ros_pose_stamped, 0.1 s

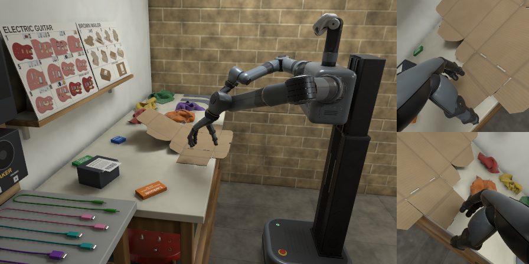R 535 -268 953, -18 -1 -98, 98 4 -18, 57, tips 17 10 123, 27 83 124, 6 83 125, -16 84 121. L 586 227 933, -17 4 -98, -95 24 17, 89, tips 16 6 123, 28 -99 124, 6 -100 125, -17 -99 121. Base. Camera 456 1445 1465, 12 -92 -37, -99 -14 2
right_pose: {position: {x: 0.5346, y: -0.2678, z: 0.9525}, orientation: {x: -0.688, y: -0.720, z: 0.063, w: 0.062}}
right_gripper: {position: 0.0572}
right_thumb: {thumb_x: 0.0168, thumb_y: 0.0097, thumb_z: 0.1233}
right_index: {index_x: 0.0269, index_y: 0.0834, index_z: 0.1245}
right_middle: {middle_x: 0.0056, middle_y: 0.0833, middle_z: 0.1248}
right_ring: {ring_x: -0.0159, ring_y: 0.0837, ring_z: 0.1215}
left_pose: {position: {x: 0.5862, y: 0.2265, z: 0.9331}, orientation: {x: 0.612, y: -0.786, z: -0.068, w: 0.055}}
left_gripper: {position: 0.0889}
left_thumb: {thumb_x: 0.0164, thumb_y: 0.0060, thumb_z: 0.1233}
left_index: {index_x: 0.0284, index_y: -0.0991, index_z: 0.1244}
left_middle: {middle_x: 0.0056, middle_y: -0.0996, middle_z: 0.1247}
left_ring: {ring_x: -0.0173, ring_y: -0.0990, ring_z: 0.1214}
base: {forward: 0.0000, left: 0.0000, turn_left: 0.000}

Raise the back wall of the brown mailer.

right_pose: {position: {x: 0.5393, y: -0.2674, z: 0.9497}, orientation: {x: -0.688, y: -0.720, z: 0.066, w: 0.064}}
right_gripper: {position: 0.0576}
right_thumb: {thumb_x: 0.0169, thumb_y: 0.0098, thumb_z: 0.1234}
right_index: {index_x: 0.0265, index_y: 0.0840, index_z: 0.1240}
right_middle: {middle_x: 0.0056, middle_y: 0.0835, middle_z: 0.1248}
right_ring: {ring_x: -0.0160, ring_y: 0.0838, ring_z: 0.1215}
left_pose: {position: {x: 0.5907, y: 0.2269, z: 0.9297}, orientation: {x: 0.612, y: -0.786, z: -0.070, w: 0.058}}
left_gripper: {position: 0.0890}
left_thumb: {thumb_x: 0.0165, thumb_y: 0.0061, thumb_z: 0.1233}
left_middle: {middle_x: 0.0056, middle_y: -0.0997, middle_z: 0.1247}
left_ring: {ring_x: -0.0173, ring_y: -0.0991, ring_z: 0.1214}
base: {forward: 0.0009, left: 0.0000, turn_left: -0.001}
